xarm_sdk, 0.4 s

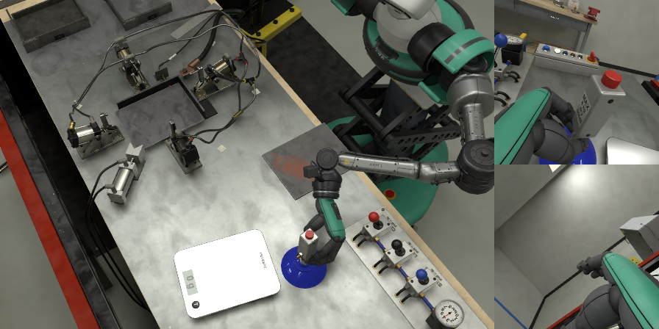R 504 -107 439, 55 83 -12, 83 -52 20, 96, tips 15 -12 123, 21 106 124, 4 106 125, -13 107 122, -28 104 102. L 680 392 67, 78 16 -60, 21 -98 1, 9, tips 16 -32 124, 20 -53 124, 3 -59 125, -13 -54 122, -28 -54 110. Camera 1019 755 1200, -26 -48 -84, -86 52 -3
right.set_servo_cartesian([504.3, -106.9, 438.8, 120.3, -76.5, 116.8])
right.set_gripper_position(850)
right.move_thumb(14.9, -12.0, 123.1)
right.move_index(21.1, 105.6, 124.2)
right.move_middle(3.9, 106.3, 125.3)
right.move_ring(-12.6, 106.7, 121.6)
right.move_little(-28.1, 104.4, 102.2)
left.set_servo_cartesian([680.4, 392.0, 67.0, 178.9, -52.9, 13.1])
left.set_gripper_position(78)
left.move_thumb(15.5, -32.0, 124.1)
left.move_index(20.5, -52.5, 124.5)
left.move_middle(3.4, -59.2, 125.1)
left.move_ring(-12.8, -53.7, 122.1)
left.move_little(-27.9, -53.9, 109.5)

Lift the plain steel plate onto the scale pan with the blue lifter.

right.set_servo_cartesian([503.9, -107.0, 439.0, 120.1, -76.5, 117.0])
left.set_servo_cartesian([683.3, 367.8, 130.0, 178.9, -53.3, 9.4])
left.set_gripper_position(0)
left.move_thumb(17.4, -53.2, 116.4)
left.move_index(20.1, -44.6, 121.2)
left.move_middle(3.8, -53.8, 123.1)
left.move_ring(-11.6, -48.9, 120.4)
